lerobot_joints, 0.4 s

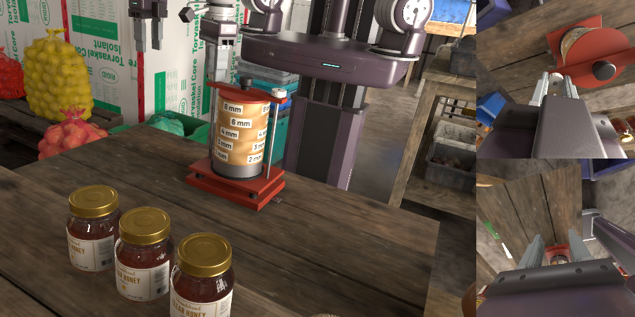R joints 39 10 21 116 0 33 -129, 304 -388 1057, 0 0 -100, -100 0 0, 50. L joints -51 27 26 82 0 45 -158, 337 -149 1033, 0 0 -100, 47 88 0, 30. Torso joints 790. Base. Camera 1095 343 1241, -80 -43 -42, -51 86 9
{"right_j1.pos": 39.1, "right_j2.pos": 9.5, "right_j3.pos": 20.9, "right_j4.pos": 116.4, "right_j5.pos": -0.2, "right_j6.pos": 33.3, "right_j7.pos": -128.8, "right_grip.pos": 53, "left_j1.pos": -50.6, "left_j2.pos": 26.5, "left_j3.pos": 26.5, "left_j4.pos": 81.7, "left_j5.pos": -0.1, "left_j6.pos": 45.2, "left_j7.pos": -157.5, "left_grip.pos": 32, "t1.pos": 790.0, "forward.pos": 0.0, "left.pos": 0.0, "turn_left.pos": 0.0}

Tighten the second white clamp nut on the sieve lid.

{"right_j1.pos": 39.1, "right_j2.pos": 9.6, "right_j3.pos": 20.9, "right_j4.pos": 116.4, "right_j5.pos": -0.2, "right_j6.pos": 33.3, "right_j7.pos": -128.8, "right_grip.pos": 53, "left_j1.pos": -50.6, "left_j2.pos": 26.6, "left_j3.pos": 26.6, "left_j4.pos": 81.8, "left_j5.pos": -0.2, "left_j6.pos": 45.1, "left_j7.pos": -168.9, "left_grip.pos": 44, "t1.pos": 790.0, "forward.pos": 0.1, "left.pos": 0.0, "turn_left.pos": 0.0}
